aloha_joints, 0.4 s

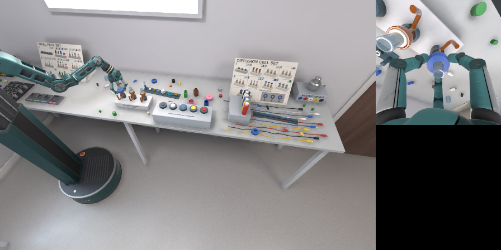R joints -29 26 79 -26 -76 -139, 537 197 126, -1 0 -100, -98 22 1, 44, tips 0 -31 153, 27 15 153, -25 15 153. Torso joints 835. Base. Camera 866 -908 986, 9 61 -79, 98 -18 -3
[-0.499, 0.462, 1.383, -0.449, -1.318, -2.425, 0.30, 0.000, -0.031, 0.153, 0.027, 0.015, 0.153, -0.025, 0.015, 0.153, 0.835, 0.000, 0.000, 0.000]

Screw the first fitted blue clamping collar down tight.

[-0.549, 0.652, 1.045, -0.698, -1.723, -1.584, 0.18, 0.000, -0.008, 0.143, 0.001, 0.000, 0.139, -0.001, 0.000, 0.139, 0.835, 0.000, 0.000, 0.000]
